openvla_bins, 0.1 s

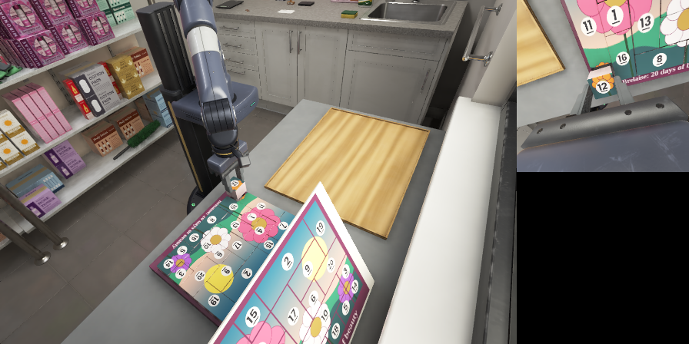R -69 30 791, 10 71 69, -59 61 -53, 42. Base. Camera 653, -10 -71 -69

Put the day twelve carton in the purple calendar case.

129 132 129 128 128 128 75 128 128 128
